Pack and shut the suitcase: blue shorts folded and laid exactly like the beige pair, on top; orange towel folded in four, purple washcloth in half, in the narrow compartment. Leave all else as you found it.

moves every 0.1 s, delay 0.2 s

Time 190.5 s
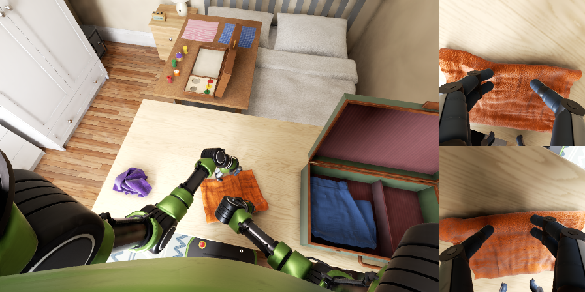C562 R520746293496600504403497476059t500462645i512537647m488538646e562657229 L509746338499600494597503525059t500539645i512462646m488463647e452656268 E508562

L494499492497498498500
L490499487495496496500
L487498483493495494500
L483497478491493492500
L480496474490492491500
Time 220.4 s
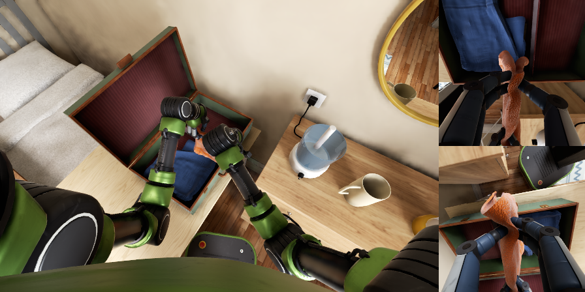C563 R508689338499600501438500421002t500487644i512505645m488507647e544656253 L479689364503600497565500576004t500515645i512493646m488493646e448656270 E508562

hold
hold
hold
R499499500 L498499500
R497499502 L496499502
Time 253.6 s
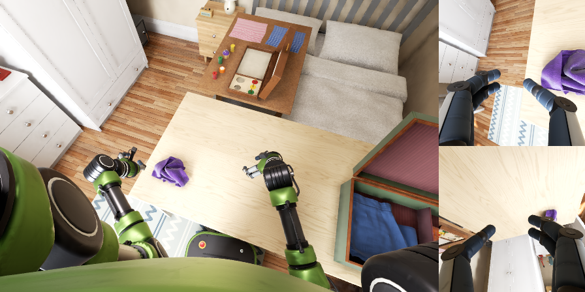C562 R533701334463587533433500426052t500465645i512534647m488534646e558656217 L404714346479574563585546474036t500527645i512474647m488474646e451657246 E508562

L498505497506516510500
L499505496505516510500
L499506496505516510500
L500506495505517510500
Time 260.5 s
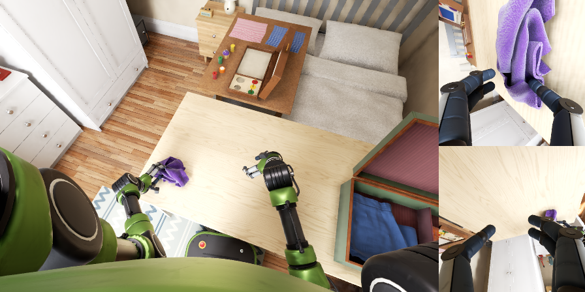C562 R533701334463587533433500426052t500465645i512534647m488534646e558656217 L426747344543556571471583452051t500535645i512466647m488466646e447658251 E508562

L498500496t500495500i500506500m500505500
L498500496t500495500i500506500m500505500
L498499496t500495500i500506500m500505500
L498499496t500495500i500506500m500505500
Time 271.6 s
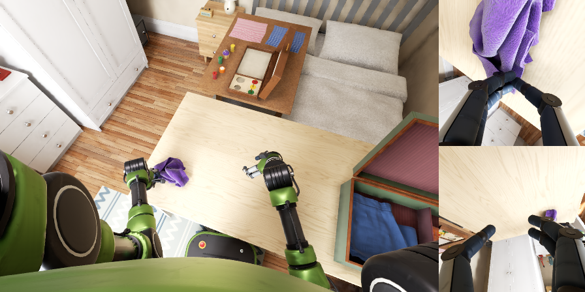C562 R533701334463587533433500426052t500465645i512534647m488534646e558656217 L420750340508587550487550415000t500508646i512498647m488496648e445658253 E508562

Lt500488494i500510496m500512495
Lt500478486i500519490m500519489
Lt500471480i500525485m500525485
L500498498i500523486
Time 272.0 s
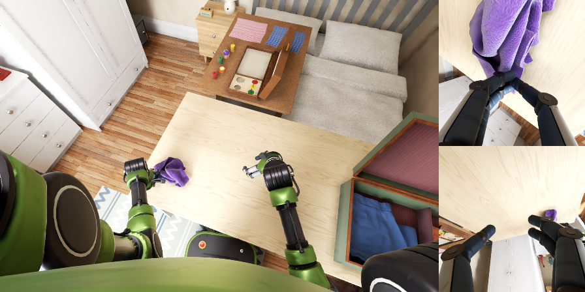C562 R533701334463587533433500426052t500465645i512534647m488534646e558656217 L420750340508587550487550415000t500505646i512498648m488498648e445658253 E508562

L500495497t500476484
L499492496m500520488
L499489496
L499486495m500519488
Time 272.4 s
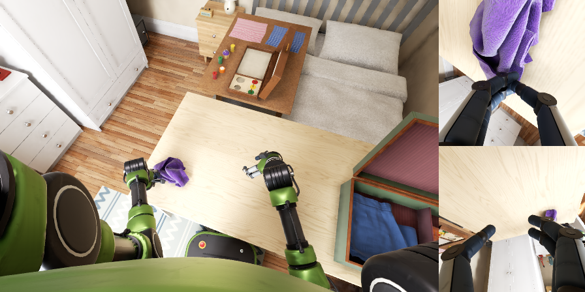C562 R533701334463587533433500426052t500465645i512534647m488534646e558656217 L420749339508587550487550415000t500500643i512503645m488502645e446658253 E508562

L499483495
L498482495
L498483495
L499487495
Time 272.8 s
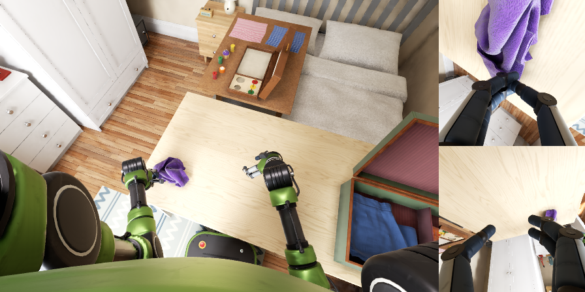C562 R533701334463587533433500426052t500465645i512534647m488534646e558656217 L420745338508587550487550415000t500500643i512503645m488503645e446658250 E508562

L499490496
Lt500505502i500493501m500493501
Lt500506503i500492502m500492502
L500499499t500506502
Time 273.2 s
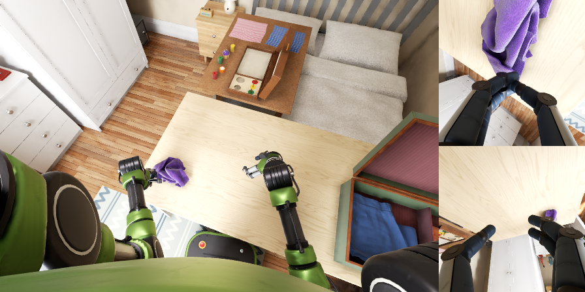C562 R533701334463587533433500426052t500465645i512534647m488534646e558656217 L419741337508587550487550415000t500500643i512503645m488503645e447657248 E508562

Lt500504501m500497500
Lt500505501m500497500
Lt500504501
Li500498500m500498501
Lt500504501m500498501
L500499500499500500500t500510502i500492502m500492502
L500499502497501501500t500522503i500480503m500480503
L499499504495501501500t500526502i500472502m500472502
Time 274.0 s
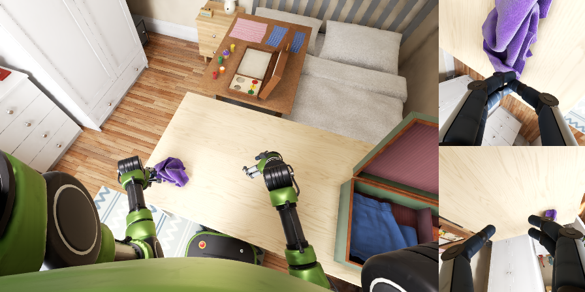C562 R533701334463587533433500426052t500465645i512534647m488534646e558656217 L419740337508586550487550415000t500501643i512498646m488498645e448657248 E508562

L498499506493502501500t500524501i500477500m500477500
L497499508491502502500t500514500
L497499509489502502500t500506500m500494499
L497500510488502502500i500498500m500498500
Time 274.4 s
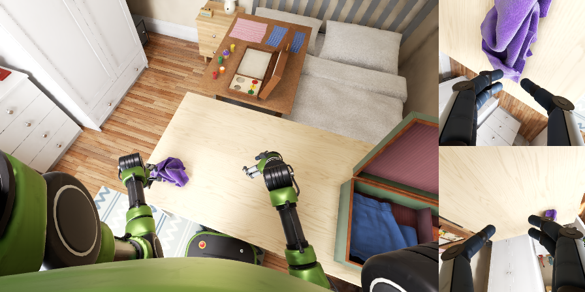C562 R533701334463587533433500426052t500465645i512534647m488534646e558656217 L419740338508589545485546412034t500526645i512475648m488475648e446658251 E508562

L497500509487502502500m500501500
L497501509487503502500i500501500m500501500
L497502508487503503500t500499501
L498506508488503503500
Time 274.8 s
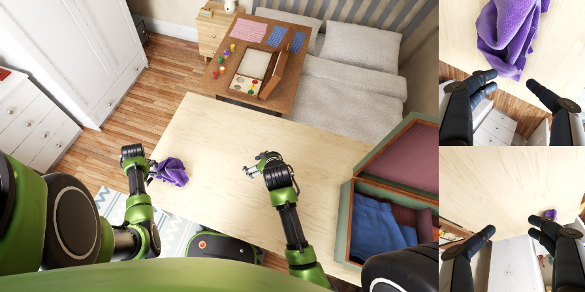C562 R533701334463587533433500426052t500465645i512534647m488534646e558656217 L418740341507594533482534408045t500532645i512469647m488469647e443658260 E508562

L498510507488502503500i500501500m500501500
L499514506488502502500t500499500
L499515505489502502500
L500516503492502502500
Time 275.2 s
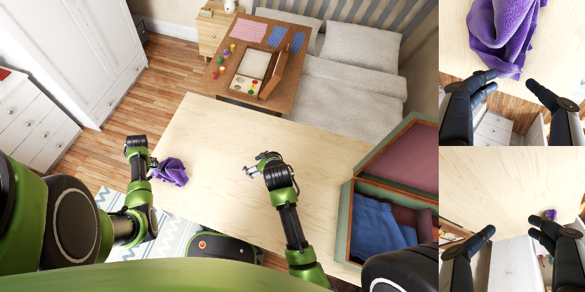C562 R533701334463587533433500426052t500465645i512534647m488534646e558655217 L417742344504598519478519404044t500531646i512470647m488470647e440656271 E508562

L500516500
L500516499
L500516499
L500514499
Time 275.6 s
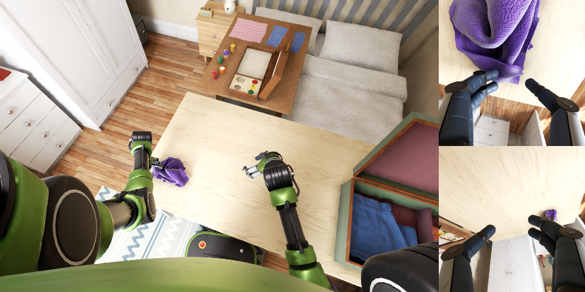C563 R533701334463587533433500426052t500465645i512534647m488534646e558655217 L417748345502600508476508403043t500530646i512470647m488471647e438653281 E508562

L500513499
L500510499
L500507500
L501504499i500501499
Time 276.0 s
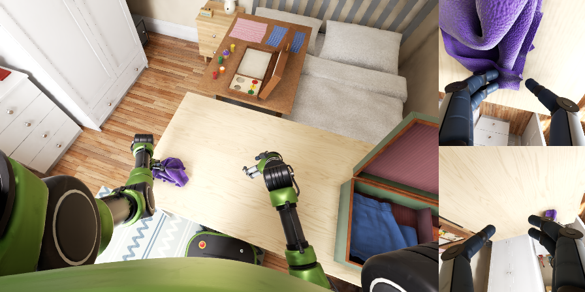C562 R533701334463587533433500426052t500465645i512534647m488534646e558655217 L417753345502600508475508403043t500530646i512470647m488471647e437652285 E508562

hold
Lm500499500
hold
Lm500498500
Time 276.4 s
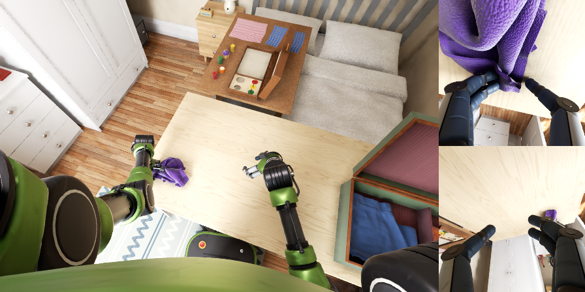C562 R533701334463587533433500426052t500465645i512534647m488534646e558655217 L417755345502600509476509403042t500530646i512471646m488472646e437652286 E508562

hold
Lt500495500i500504501m500504501
hold
L500502498t500495500
Lt500495500i500505500m500505500
Lt500495500i500505500m500506500
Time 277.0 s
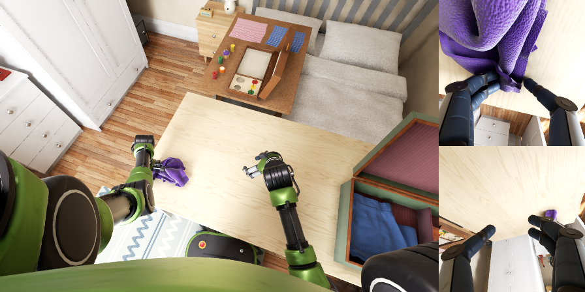C562 R533701334463587533433500426052t500465645i512534647m488534646e558656217 L417755345502600509476509403037t500527646i512473647m488473647e437652286 E508562

Lt500495500i500505500
Lt500495500i500505500m500505500
Lt500495500i500505500m500506500
Lt500495500i500505500
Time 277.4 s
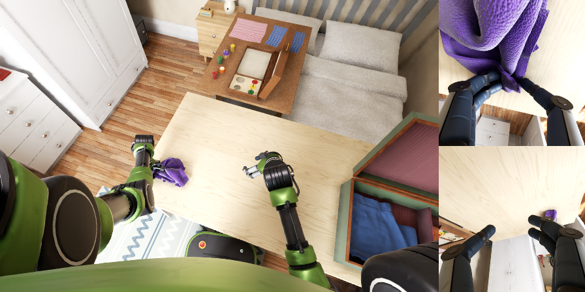C562 R533701334463587533433500426052t500465645i512534647m488534646e558655217 L416755346502600509476509403028t500521646i512476647m488477647e437652286 E508562

Lt500495500i500505500m500506500
Lt500495500i500505500m500506500
Lt500495500i500506500m500506500
Lt500494500m500506500
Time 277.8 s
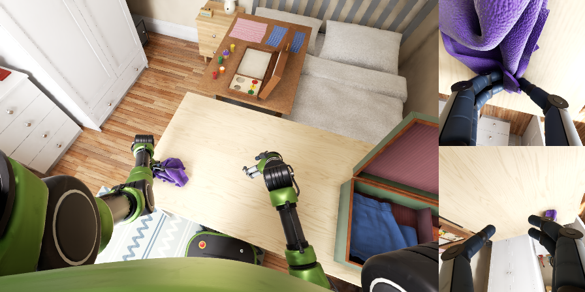C562 R533701334463587533433500426052t500465645i512534647m488534646e558655217 L416755346502600509476509403019t500516646i512479647m488480647e437652286 E508562

Lt500494500i500506500m500502500
Lt500494499i500503499
Lt500493499i500502499
Lt500493499m500501499
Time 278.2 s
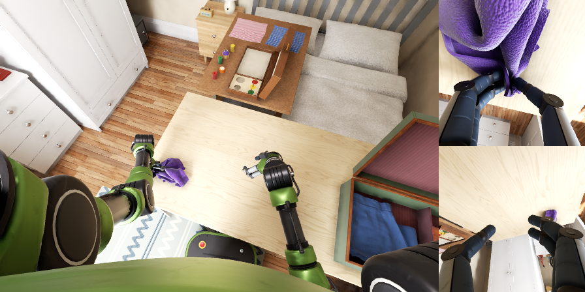C562 R533701334463587533433500426052t500465645i512534647m488534646e558655217 L416754346502600509476509403011t500511646i512481647m488483647e437652286 E508562

Lt500495498i500505499m500505499
Lt500485491i500514495m500514495
Lt500476484i500523491m500522491
Lt500474482i500525489m500525489
Lt500476484i500524490
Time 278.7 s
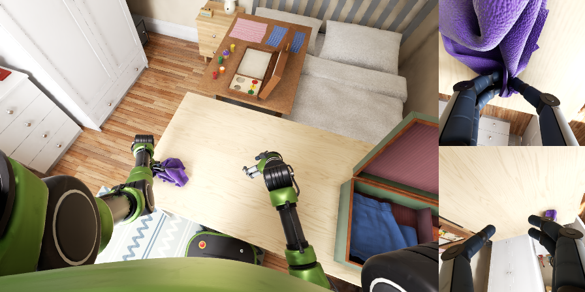C562 R533701334463587533433500426052t500465645i512534647m488534646e558656217 L416754346502600509476509403005t500505644i512482646m488484646e437652286 E508562

Li500523491
Lt500477485
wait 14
L501500497500499500500
L502496497501497500500
L504491497503496500500
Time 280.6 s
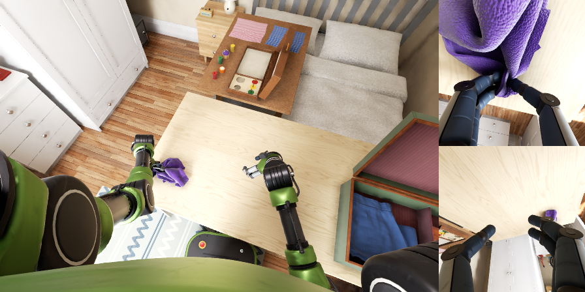C562 R533701334463587533433500426052t500465645i512534647m488534646e558655217 L416755346502600509476509403002t500504643i512483646m488485646e437652286 E508562

L505485498505494500500
L506479500507493500500
L507475501509491500500
L508473502509489499500
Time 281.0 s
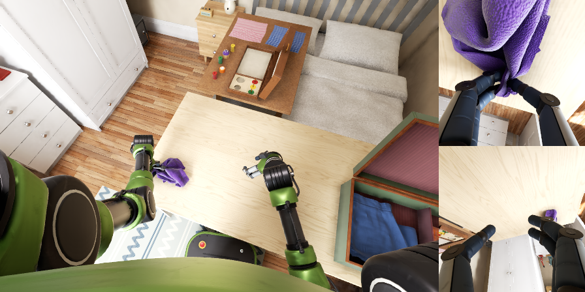C563 R533701334463587533433500426052t500465645i512534647m488534646e558655217 L418751345501599513481513403001t500504643i512484646m488486646e438653282 E508562

L509473502509486497500
L509474503508484496500
L508476502508484495500
L509477503507484495500
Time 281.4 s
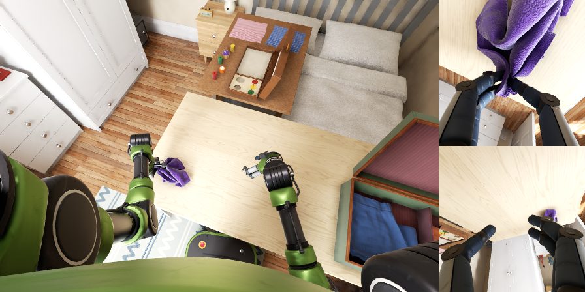C562 R533701334463587533433500426052t500465645i512534647m488534646e558655217 L420743347500597523494523403001t500503643i512484646m488486646e440656272 E508562

L509479502507484494500
L511479503507483494500
L511480502507483493500
L512480503506483493500
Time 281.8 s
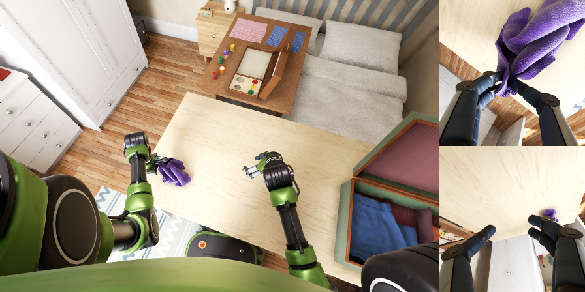C562 R533701334463587533433500426052t500465645i512534647m488534646e558655217 L423735348501595531514531406001t500503643i512485646m488486646e442657266 E508562

L512481503506483493500
L513481504505484493500
L514480504505484493500
L514480504505484492500
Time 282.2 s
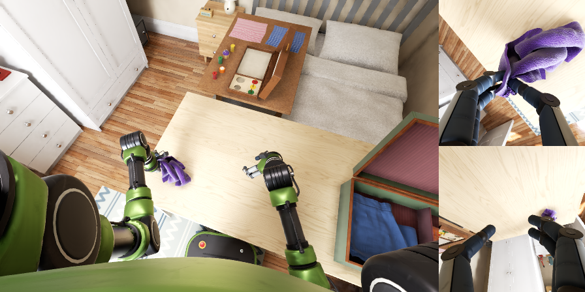C562 R533701334463587533433500426052t500465645i512534647m488534646e558655217 L427728349501593538535535413001t500503643i512485646m488486646e443657262 E508562

L515479504505483492500
L516478505505483492500
L517477505504483492500
L518476505502483492500
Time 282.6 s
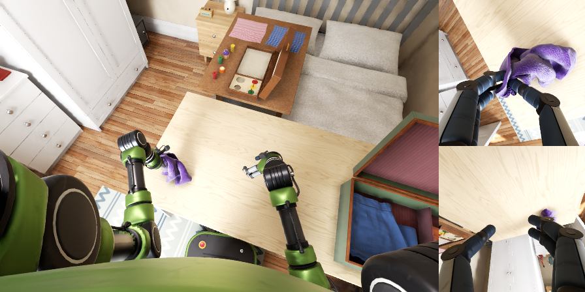C562 R533701334463587533433500426052t500465645i512534647m488534646e558655217 L431723351501590543551536422000t500503643i512486646m488486646e444658258 E508562

L518475506500483492500
L519475506498484492500
L519474507497484491500
L520472507497484491500
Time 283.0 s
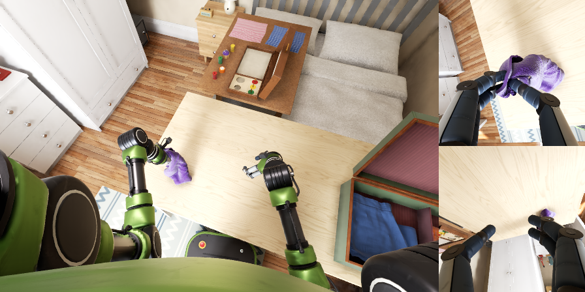C562 R533701334463587533433500426052t500465645i512534647m488534646e558656217 L437715353500589545569533435000t500503643i512486646m488486646e445658255 E508562

L521471508497484491500
L522470508497484492500
L522470508496483492500
L522469508496483492500
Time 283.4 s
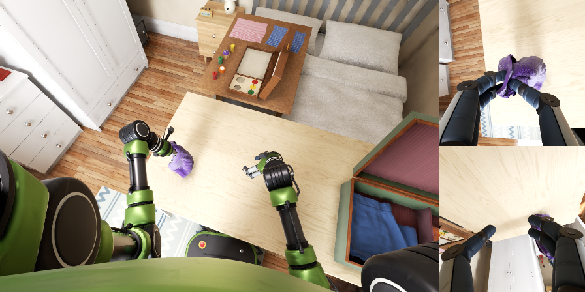C562 R533701334463587533433500426052t500465645i512534647m488534646e558656217 L445705356501591541584522450000t500503643i512487646m488486646e444658256 E508562

L522469508496483492500
L523469509496483492500
L523470509496484492500
L524470509496484492500
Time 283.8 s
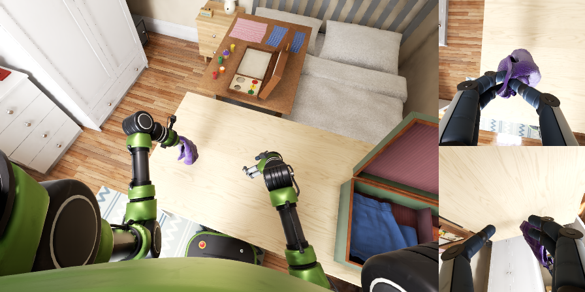C562 R533701334463587533433500426052t500465645i512534647m488534646e558655217 L452694359501593537594512467000t500503643i512487646m488486646e444658259 E508562

L524471509496483493500
L525470509495483494500
L525471509495483494500
L525471509494483495500
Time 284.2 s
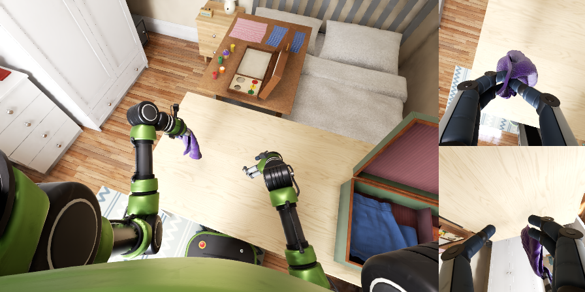C562 R533701334463587533433500426052t500465645i512534647m488534646e558655217 L459686362502594533598504483000t500503643i512487645m488486646e444657264 E508562

L526472510494483495500
L526472510494483495500
L526473510495482495500
L526473510495482496500
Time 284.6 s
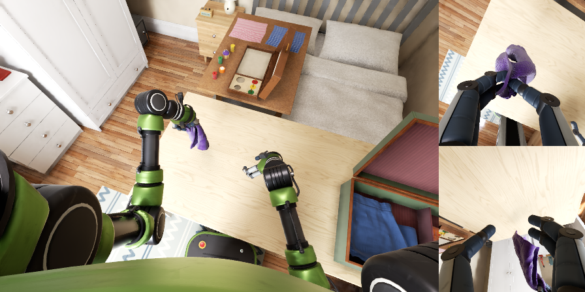C562 R533701334463587533433500426052t500465645i512534647m488534646e558655217 L469675365501597526600497506000t500503643i512487645m488486646e446656270 E508562

L526474509495483496500
L524476509495484496500
L521479508495486496500
L518482507496488497500
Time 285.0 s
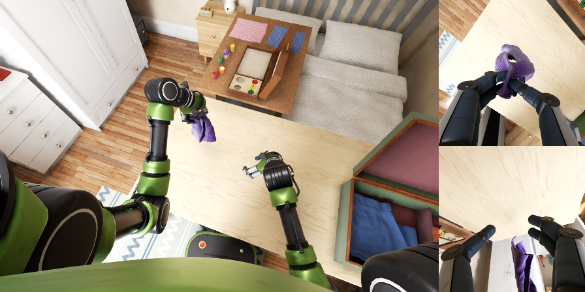C562 R533701334463587533433500426052t500465645i512534647m488534646e558655217 L477668368501598521597494524000t500503643i512487645m488486646e448655277 E508562

L515485505497490498500
L512488504498492498500
L508491502498494499500
L505494501499496499500
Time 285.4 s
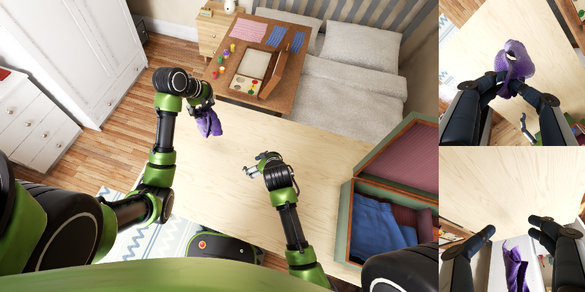C563 R533701333463587533433500426052t500465645i512534647m488534646e558655217 L484661371502599515592492539000t500503643i512488645m488486646e451653284 E508562

hold
hold
hold
hold
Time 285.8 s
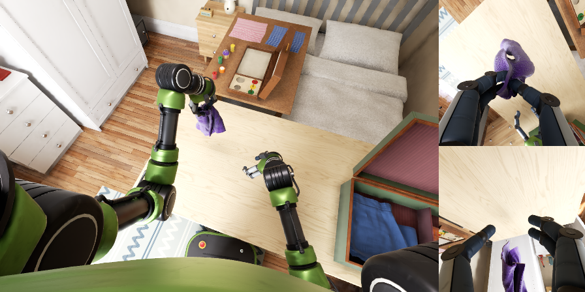C562 R533701333463587533433500426052t500465645i512534647m488534646e558655217 L486659372502599514590492544000t500503643i512488645m488486646e452652286 E508562

hold
hold
hold
hold
